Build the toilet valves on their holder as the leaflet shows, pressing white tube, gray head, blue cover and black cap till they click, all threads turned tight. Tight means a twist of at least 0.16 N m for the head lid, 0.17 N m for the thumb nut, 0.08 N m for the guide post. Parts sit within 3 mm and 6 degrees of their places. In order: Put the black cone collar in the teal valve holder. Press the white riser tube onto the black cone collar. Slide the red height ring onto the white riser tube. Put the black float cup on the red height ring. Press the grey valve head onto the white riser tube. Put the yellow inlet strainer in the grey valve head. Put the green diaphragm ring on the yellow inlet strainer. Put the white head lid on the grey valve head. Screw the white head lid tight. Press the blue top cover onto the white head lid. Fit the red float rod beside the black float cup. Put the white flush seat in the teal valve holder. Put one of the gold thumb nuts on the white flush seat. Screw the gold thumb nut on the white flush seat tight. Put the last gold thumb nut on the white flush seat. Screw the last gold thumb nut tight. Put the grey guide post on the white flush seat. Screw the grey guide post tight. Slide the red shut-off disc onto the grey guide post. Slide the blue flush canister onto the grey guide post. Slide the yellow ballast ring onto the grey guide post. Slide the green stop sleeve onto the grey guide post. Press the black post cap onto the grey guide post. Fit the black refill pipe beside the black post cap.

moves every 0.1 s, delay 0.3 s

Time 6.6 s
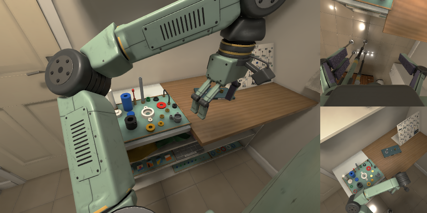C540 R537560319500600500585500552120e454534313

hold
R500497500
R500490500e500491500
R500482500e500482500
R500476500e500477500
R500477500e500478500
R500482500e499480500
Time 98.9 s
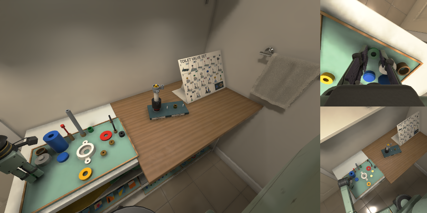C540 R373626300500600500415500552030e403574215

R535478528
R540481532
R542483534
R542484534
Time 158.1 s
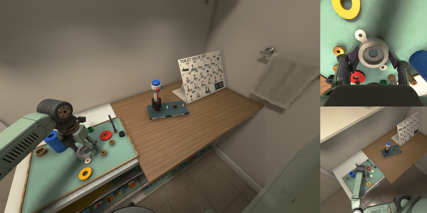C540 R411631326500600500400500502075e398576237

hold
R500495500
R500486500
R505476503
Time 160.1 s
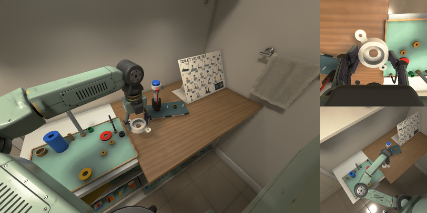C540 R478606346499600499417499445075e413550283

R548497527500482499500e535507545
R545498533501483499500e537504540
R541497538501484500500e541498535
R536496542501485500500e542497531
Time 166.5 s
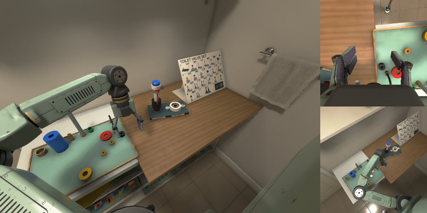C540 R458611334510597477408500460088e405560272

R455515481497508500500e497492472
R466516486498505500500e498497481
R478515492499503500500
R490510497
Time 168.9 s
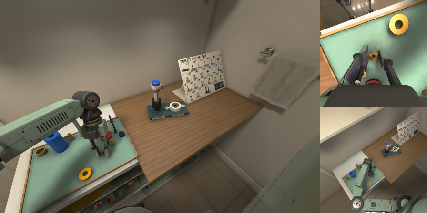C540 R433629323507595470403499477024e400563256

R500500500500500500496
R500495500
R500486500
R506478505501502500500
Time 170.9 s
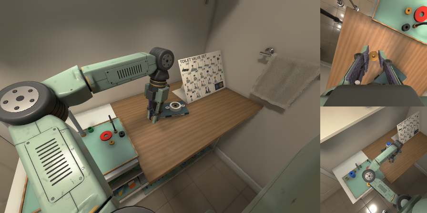C540 R494597350484597483425499566024e433547306

R524482546499523503500
R515482550499520503500
R508482553499517503500e546494515
R501483554500514502500e546491510
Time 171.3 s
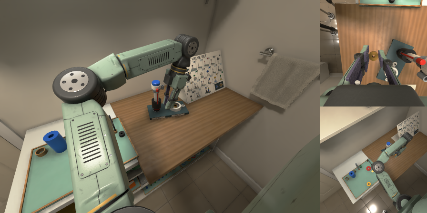C540 R508589367476596489453498588024e453546319

R496484554500511502500e548494508
R492490550501509502500e545501508
R491500540501506501500e535507508
R492514526501504501500
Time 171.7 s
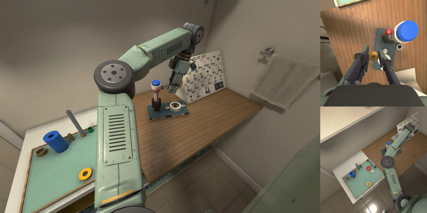C540 R511581389471595491473500596024e474544325

R495529513
R497543504
R498552501
R499554501
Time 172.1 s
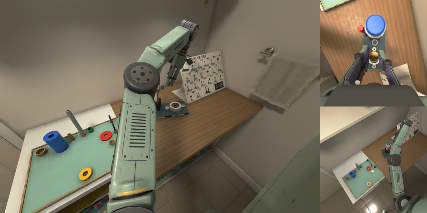C540 R508586400469595494479500598024e483548328

R499553501
R499546500
R500535500
R500521500
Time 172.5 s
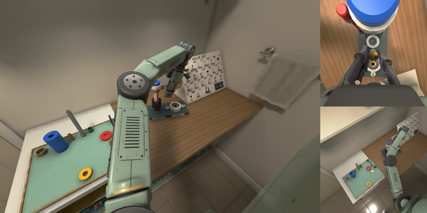C540 R508608401469595494479499598024e476556330

hold
hold
R500499500
hold
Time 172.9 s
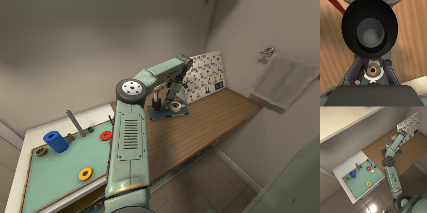C540 R508619400469595494479499598024e473561331

R500501500
R500503499
R500506498
R500508499
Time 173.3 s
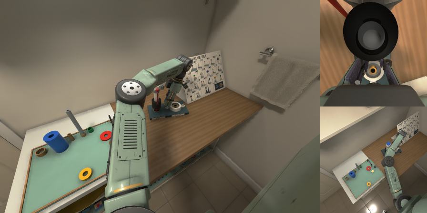C540 R508619400469595494479499598024e473561331

R500507500
hold
hold
hold
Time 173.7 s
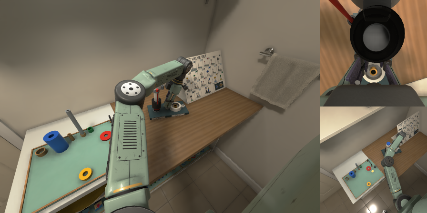C540 R508621400469595494479499598024e473562331

R500503500
R500506500
R500507500
R500506500
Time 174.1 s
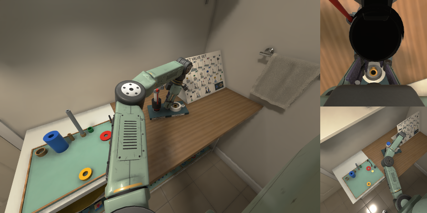C540 R508622400469595494479499598024e473562331

hold
R500501500500503500500
R499501500500517500500
R499501501500533500500
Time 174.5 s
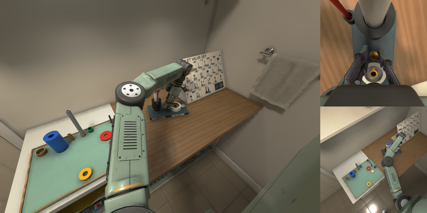C540 R508624400469595494479499598024e472564332

R499501501500542500500
R500500501500541500500
R500500501500526500500
hold
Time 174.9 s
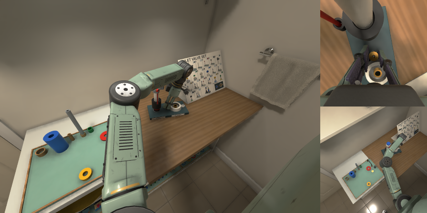C540 R508624400469595507518499598024e466561330

hold
hold
hold
R501501503500500500540
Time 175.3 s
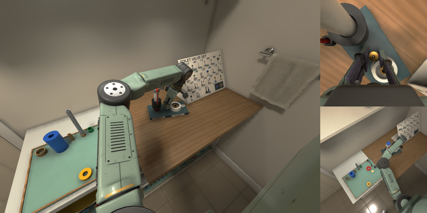C540 R508624400472595514540499592024e462560328

R502502505500499500540
R503502508500498500540
R503503508500498500540
R503502507500498500540
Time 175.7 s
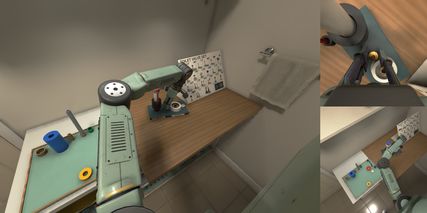C540 R508624401472595513540499592032e463561329

R503502507500498500534
R503502507
R505503505500499500500
R513505499500499500500
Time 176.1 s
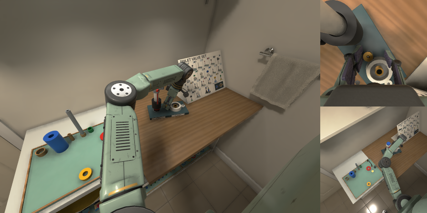C540 R510625405471595512537499593065e467562330

R520507495
R518506498
R507501504
R490496509
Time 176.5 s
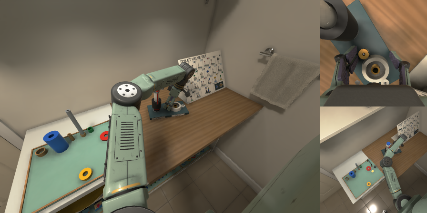C540 R515627405471595511536500593081e471564331

R479492511
R480492507
R491494499
R509501492
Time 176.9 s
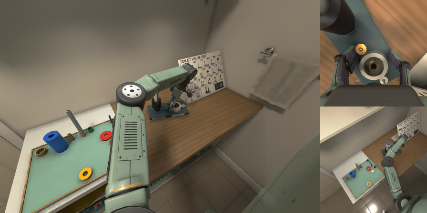C540 R513627407471595511535500594082e471564332

R521507490
R519507497
R507502504
R490496510
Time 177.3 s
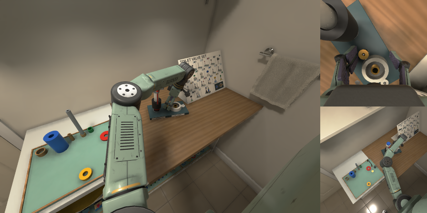C540 R514627405471595512536499593081e471563331

R478492511500500500500
R479492507
R491495499
R509501492
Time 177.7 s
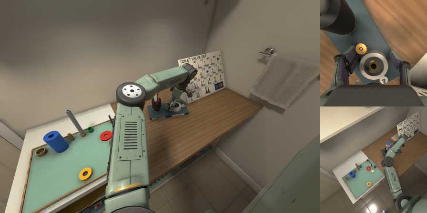C540 R513627407471595511535500594082e472564332

R522507490
R520507496
R507502505
R489496510
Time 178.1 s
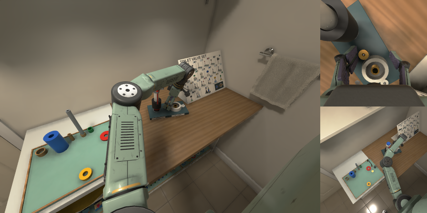C540 R515627405471595511535500594081e471564331

R478492511
R479492507
R492495499
R509501493
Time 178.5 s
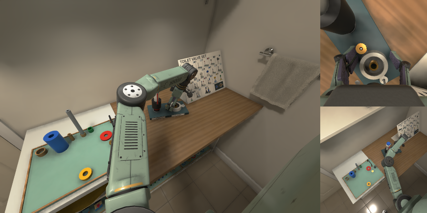C540 R512627407471595510535500594082e472564332

R521507490
R519507496
R507502504
R490496510
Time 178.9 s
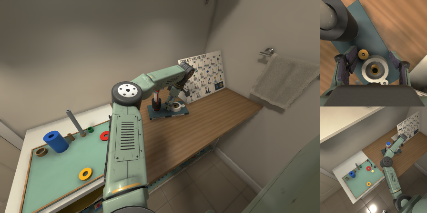C540 R515627405471595511535500594081e471563331

R478492511
R479492507
R491495499
R509501492
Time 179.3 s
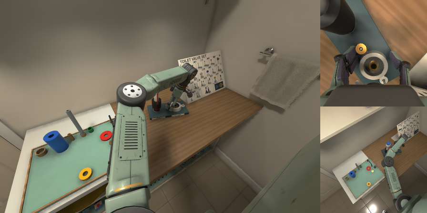C540 R512627407471595510535500594082e472564332

R522507490
R520507496
R507502504
R489496510
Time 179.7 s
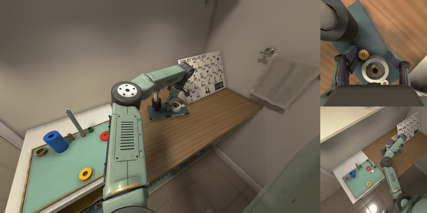C540 R514627405471595511535500594081e471563331

R478492511
R479492507
R492496499
R509502492
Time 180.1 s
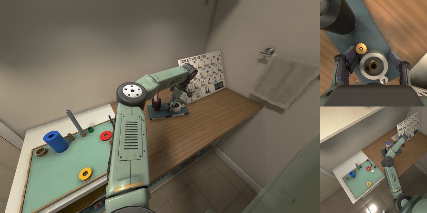C540 R512626407471595510535500594082e472564332

R521508490
R519507497
R507502505
R490496510
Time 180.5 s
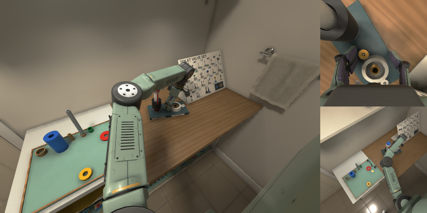C540 R515627405471595511535500594081e471563331

R478492511
R479492507
R492495499
R509501492
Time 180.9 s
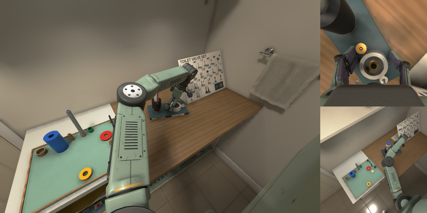C540 R512627407471595510535500594082e472564332

R521507490
R519507496
R508502504
R490496510
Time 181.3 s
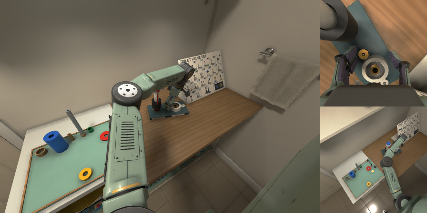C540 R514627405471595511535500594081e471563331

R478492511
R478492508
R491495499
R509501492
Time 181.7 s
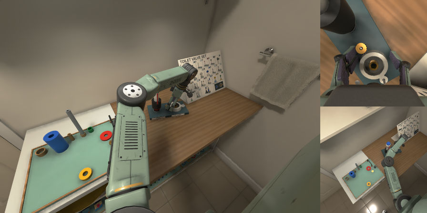C540 R513627407471595510535500594082e472564332

R521507490
R519507497
R508502504
R490496510
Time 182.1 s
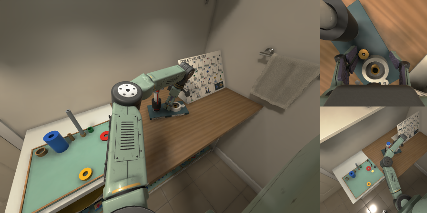C540 R514627405471595511535500594081e471563331

R478491511
R479491507
R492494499
R509501492
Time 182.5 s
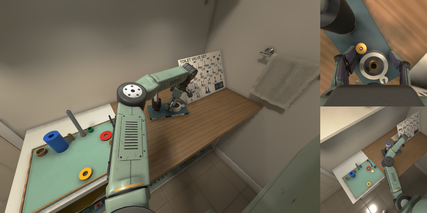C540 R512627407471595510535500594082e472564332

R521508490
R519508496
R507502504
R490495510
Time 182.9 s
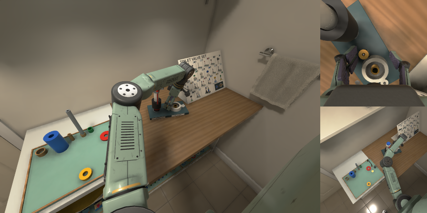C540 R515627405471595511535500594081e471563331

R479492511
R480492507
R489495500
R496497497
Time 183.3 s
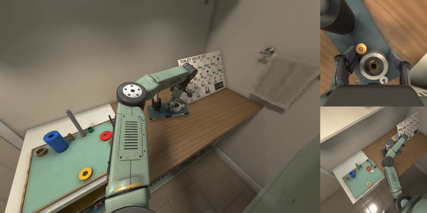C540 R513627407471595510535500594082e472564332

hold
hold
hold
R513505495
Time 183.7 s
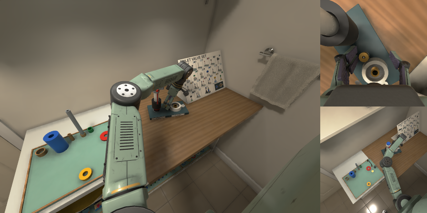C540 R510625407471595511535500594081e469563331

R524509491
R522507496
R507501504
R490496510
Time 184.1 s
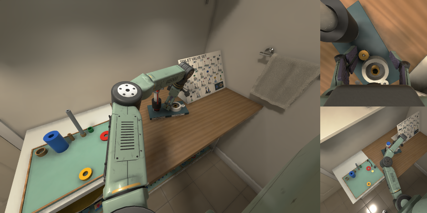C540 R515627405471595511536500593081e471563331

R478492511
R479492507
R490495499
R509502492500501500500
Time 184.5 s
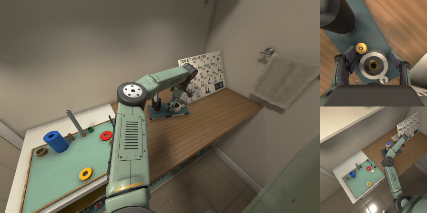C540 R513627407471595510535501594082e472564332

R521508490
R519507497
R507502504
R490495509
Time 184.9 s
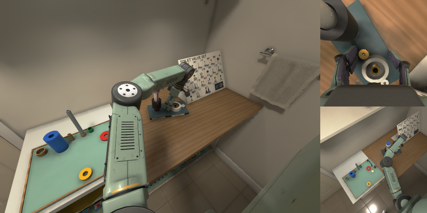C540 R515627405471595511536500593081e471563331

R479491511
R479491507
R491496499
R509502492
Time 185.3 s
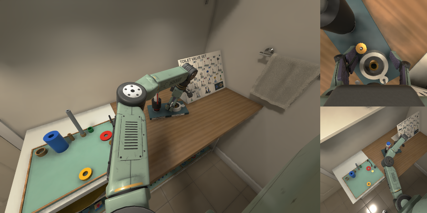C540 R513627407471595510535501594082e472564332

R521508490
R519507496
R507502505
R490495510
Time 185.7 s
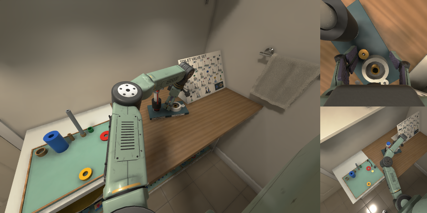C540 R515627405471595511536500593081e471563331

R478492511
R479492507
R492496499
R509502492
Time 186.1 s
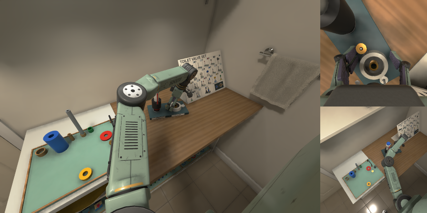C540 R513627407471595510535501594082e472564332

R521507490
R520507496
R508502504
R490496509
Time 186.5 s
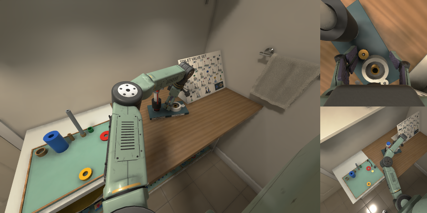C540 R515627405471595511536500593081e471563331

R478492511
R478492507
R491495499
R509502492
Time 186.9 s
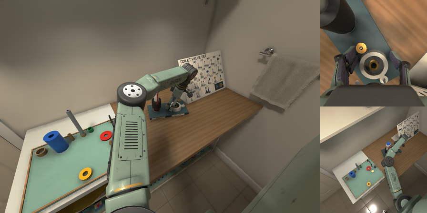C540 R513627407471595510535501594082e472564332

R521508490
R519507496
R507502504
R490496510
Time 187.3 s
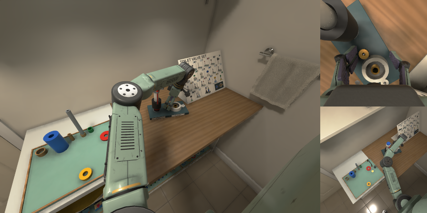C540 R515627405471595511536500593081e471563331

R478492511
R479492507
R492496498
R509502492
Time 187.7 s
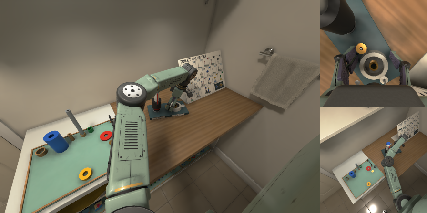C540 R512627407471595510535500594082e472564332

R521507490
R520507496
R507502504
R490496510
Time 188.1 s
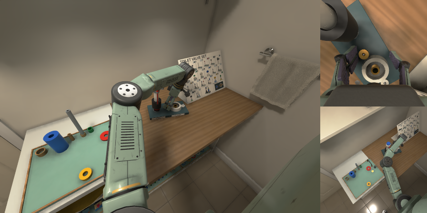C540 R515627405471595511536500593081e471563331

R478492511
R479491507
R491495499
R509501492
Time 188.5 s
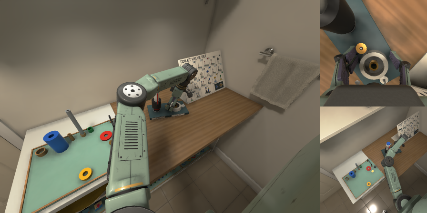C540 R513627407471595510535501594082e472564332

R521508490
R519507496
R508502504
R490495510
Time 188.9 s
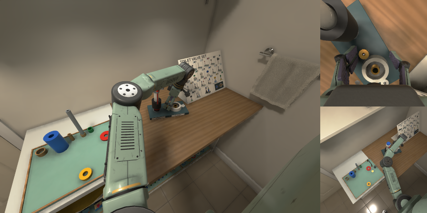C540 R515627405471595511536500593081e471563331

R478492511
R479492507
R491495499
R508501493
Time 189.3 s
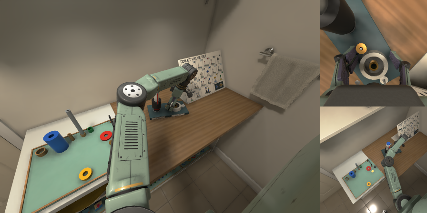C540 R513627407471595510535501594082e472564332

R521507490
R520507496
R507502504
R490496510
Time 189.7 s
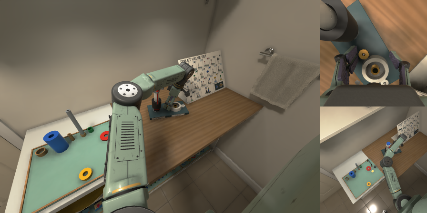C540 R515627405471595511536500593081e471563331

R478492511
R479492507
R489496500
R495498497
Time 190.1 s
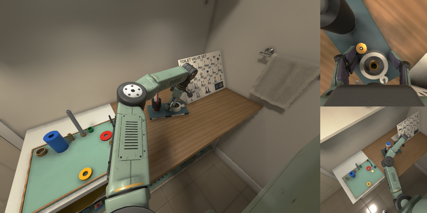C540 R513626407471595510535501594082e472564332

hold
hold
R500501500
hold
